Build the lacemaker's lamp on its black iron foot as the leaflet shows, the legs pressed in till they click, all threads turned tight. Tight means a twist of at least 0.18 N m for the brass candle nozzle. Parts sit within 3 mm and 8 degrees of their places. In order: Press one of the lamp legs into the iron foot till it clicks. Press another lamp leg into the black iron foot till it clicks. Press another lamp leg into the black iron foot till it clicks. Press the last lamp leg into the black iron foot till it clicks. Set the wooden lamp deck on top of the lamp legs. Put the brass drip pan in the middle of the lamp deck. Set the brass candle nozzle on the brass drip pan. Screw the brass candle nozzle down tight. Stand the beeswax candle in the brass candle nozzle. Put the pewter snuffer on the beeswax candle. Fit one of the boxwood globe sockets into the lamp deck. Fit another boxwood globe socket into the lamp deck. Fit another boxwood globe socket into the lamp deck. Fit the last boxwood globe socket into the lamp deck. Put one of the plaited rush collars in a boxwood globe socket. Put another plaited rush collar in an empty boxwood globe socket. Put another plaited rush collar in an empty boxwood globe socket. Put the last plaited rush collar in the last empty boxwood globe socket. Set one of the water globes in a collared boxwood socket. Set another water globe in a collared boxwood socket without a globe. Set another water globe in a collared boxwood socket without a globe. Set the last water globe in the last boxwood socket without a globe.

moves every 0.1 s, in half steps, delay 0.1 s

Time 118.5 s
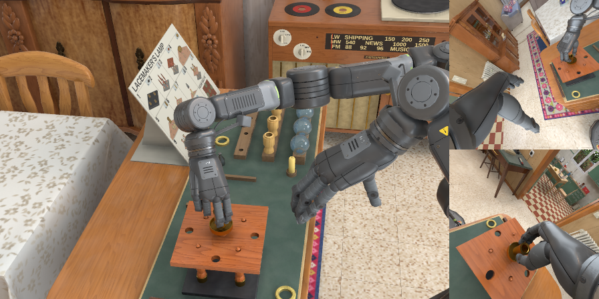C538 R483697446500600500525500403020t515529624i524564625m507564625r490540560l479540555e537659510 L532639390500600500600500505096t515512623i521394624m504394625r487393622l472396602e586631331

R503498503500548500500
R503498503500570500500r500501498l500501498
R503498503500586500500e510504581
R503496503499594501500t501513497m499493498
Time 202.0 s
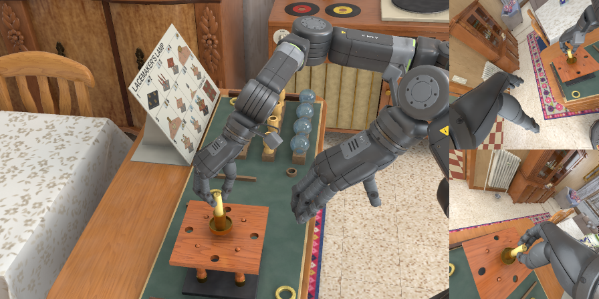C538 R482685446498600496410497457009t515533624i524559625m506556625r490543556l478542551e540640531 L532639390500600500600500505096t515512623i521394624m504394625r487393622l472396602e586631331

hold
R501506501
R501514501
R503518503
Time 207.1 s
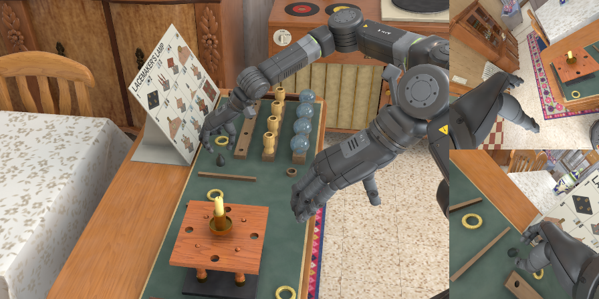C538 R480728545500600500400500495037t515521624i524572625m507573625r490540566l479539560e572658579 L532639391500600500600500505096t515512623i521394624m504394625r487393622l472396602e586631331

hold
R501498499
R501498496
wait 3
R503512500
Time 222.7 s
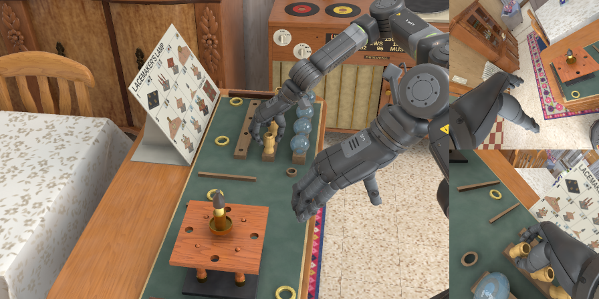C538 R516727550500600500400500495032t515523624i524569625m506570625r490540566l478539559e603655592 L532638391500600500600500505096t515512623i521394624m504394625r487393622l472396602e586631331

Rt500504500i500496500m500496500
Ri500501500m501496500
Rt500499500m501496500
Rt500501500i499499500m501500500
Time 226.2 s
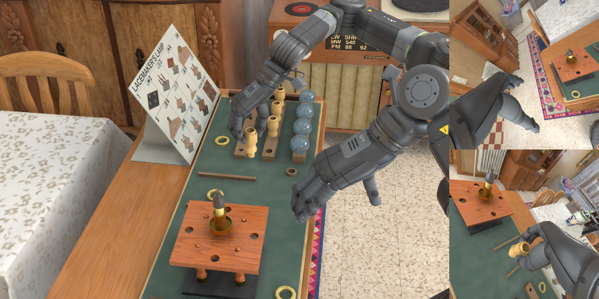C538 R500685497500600499407499462026t516525624i524567625m506566625r490542556l478541551e564642572 L532639391500600500600500505096t515512623i521394624m504394625r487393622l472396602e586631331

R471442391499480501500
R471444391499480501500
R471446394499480501500e446468415
R471444394499480501500t500508498m501498499r500501499
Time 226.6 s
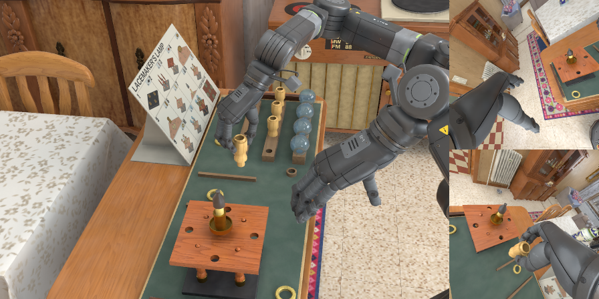C538 R493674476500600499414500450026t516525624i524567625m506566625r490542556l478541551e551637555 L532639391500600500600500505096t515512623i521394624m504394625r487393622l472396602e586631331

R471444394499480501500
R472444392499480501500t500509498m500497499
R471444394499480501500
R471446394499480501500t501510498i498494499
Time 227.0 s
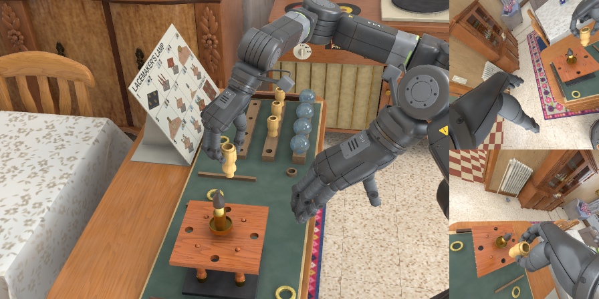C538 R487664455500600499421499438026t515525624i524567625m506566625r490543556l478541551e543632535 L532639390500600500600500505096t515512623i521394624m504394625r487393622l472396602e586631331

R469456392499478501500t501511498i498493499m500496499e479482377
R471476394497478503500t502512497e486492381
R476524414497484503500i499492498
R483572441499492501500
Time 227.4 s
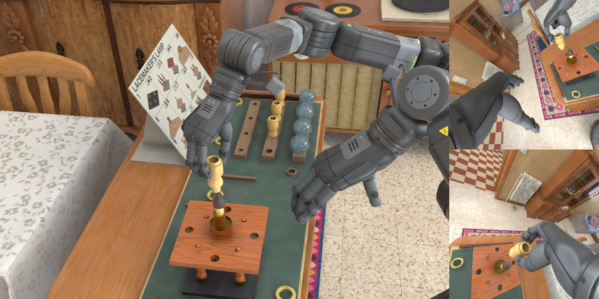C538 R481657433500600498431499427025t515526624i523567626m506566625r490543556l478541551e540630513 L532639390500600500600500505096t515512623i521394624m504394625r487393622l472396602e586631331

R490610473
R496618493
R501618504499500501500e491556520
R504610504e493548513
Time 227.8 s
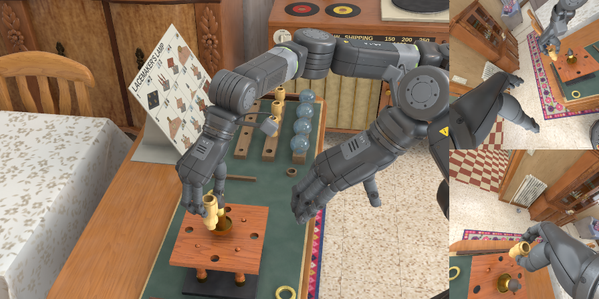C538 R479678427500600498433499426025t515526624i523567626m506565625r490543556l478541551e537642512 L532639390500600500600500505096t515512623i521394624m504394625r487393622l472396602e586631331

R503588503
R503562500
R501528501
hold
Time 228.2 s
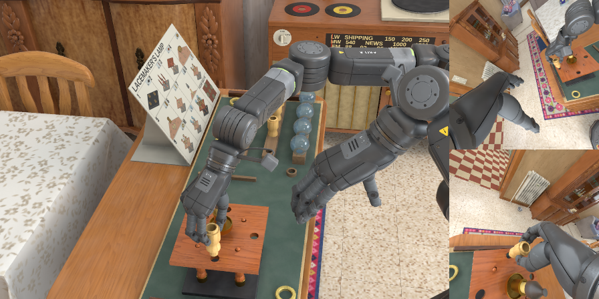C538 R479694427500600498433499426025t515526624i523567626m506565625r490543556l478541551e537648513 L532639390500600500600500505096t515512623i521394624m504394625r487393622l472396602e586631331

hold
hold
hold
hold
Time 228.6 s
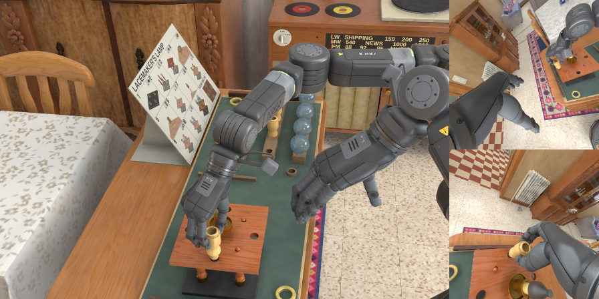C538 R479695427500600498433498426025t515526624i523567626m506565625r490543556l478541551e537648514 L532639390500600500600500505096t515512623i521394624m504394625r487393622l472396602e586631331

hold
R506496503
hold
R504496504
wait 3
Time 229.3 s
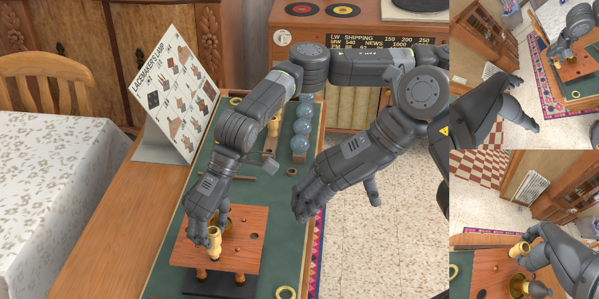C538 R479694428500600498433498426025t515526624i523567626m506565625r490543556l478541551e537648514 L532639390500600500600500505096t515512623i521394624m504394625r487393622l472396602e586631331

R501500504
R501504504497500500500
hold
hold
R501502501
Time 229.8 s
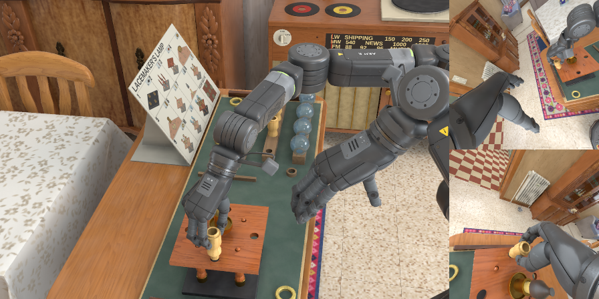C538 R479695428500600497433498426025t515526624i523567626m506565625r490543556l478541551e537649515 L532639390500600500600500505096t515512623i521394624m504394625r487393622l472396602e586631331

R501508501
R503516503t501511498
R503518503
R503520503
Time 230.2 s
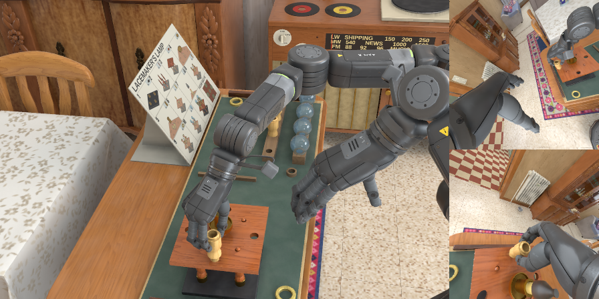C538 R479698428500600497433498426025t515526624i523567626m506565625r490543556l478541551e537651515 L532639390500600500600500505096t515512623i521394624m504394625r487393622l472396602e586631331

R504520501
R504514501
hold
hold
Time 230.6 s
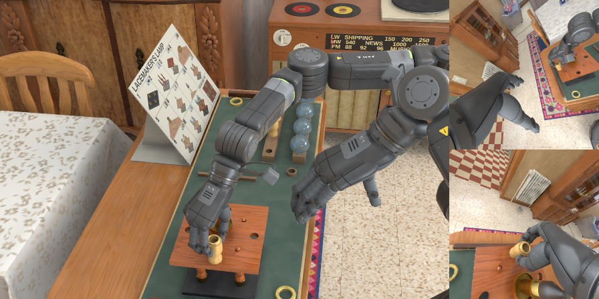C538 R479701428500600497433498426025t515526624i523567626m506565625r490543556l478541551e537652515 L532639390500600500600500505096t515512623i521394624m504394625r487393622l472396602e586631331

Rt501509498i499494498m500497499
Rt500503500i500498500m500499500
Rt500499500i500501500m500501500
Rt500499500i500501500m500501500
Rt500498500i500502500m500502500
Rt500498500i500502500m500503500
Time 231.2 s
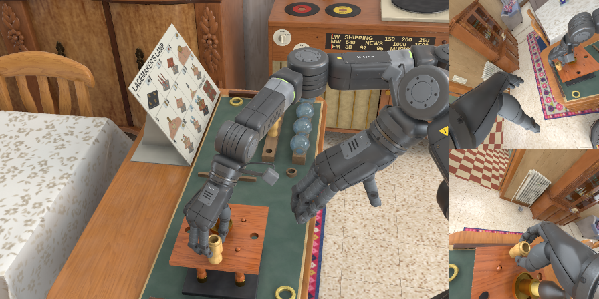C538 R479701428500600497433498426028t515524624i524568626m506567625r490543556l478541551e537652515 L532639390500600500600500505096t515512623i521394624m504394625r487393622l472396602e586631331

Rt500494500i500506500m500507500r500499501l500499501
Rt500493500i500508500m500509500r500497503l500499504
Rr500498506l500499503
Rl501499506
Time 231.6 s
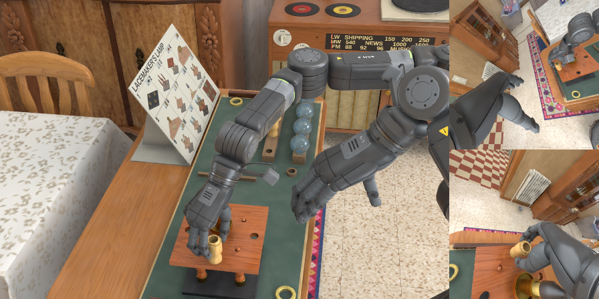C538 R480701428500600497433498426042t515518624i524575626m506575625r490540558l478540553e537652515 L532639390500600500600500505096t515512623i521394624m504394625r487393622l472396602e586631331

Rt500499500r500500503l501499504
Rr500500502l501499504
Rr500500502
Rr500500502
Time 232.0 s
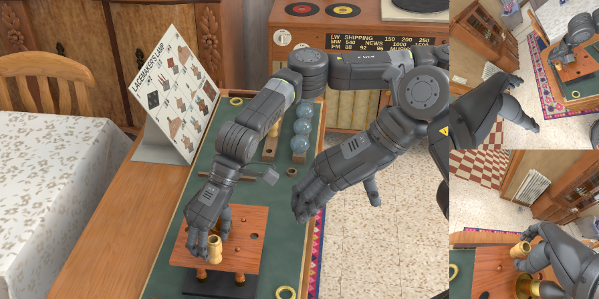C538 R479701428500600497433498426046t515516624i524577626m506577625r490540563l479539559e537652515 L532639390500600500600500505096t515512623i521394624m504394625r487393622l472396602e586631331

R501494501r500500502l500500501
R501476501r500500502
R501454501
R503426503
R503410503e504454496
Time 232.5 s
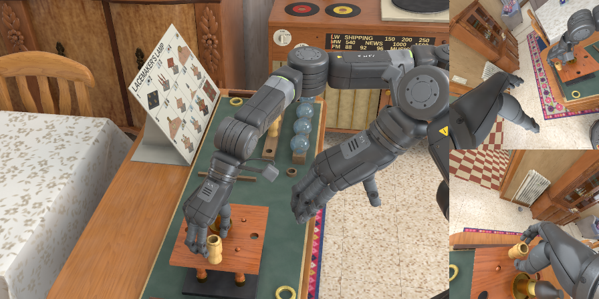C538 R479696428500600497433498426046t515516624i524577626m506577625r490540565l478539560e537649515 L532639390500600500600500505096t515512623i521394624m504394625r487393622l472396602e586631331

R503388506e504438490
R504384513
R514400542500504500500
R524428575500510500500
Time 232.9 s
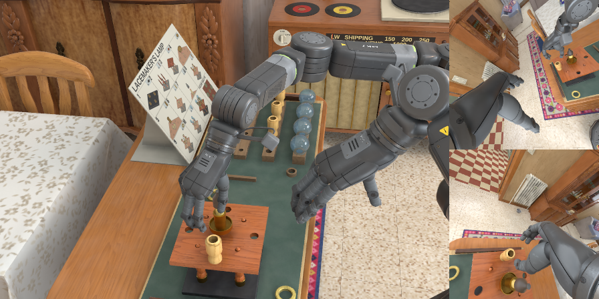C538 R480675429500600497433497426046t515516624i524577626m506577625r490540566l478539560e538638516 L532639390500600500600500505096t515512623i521394624m504394625r487393622l472396602e586631331

R531470605500516500500
R534506616501520499500e524494612
R535530620501520499500e529502612
R535534617501518499500
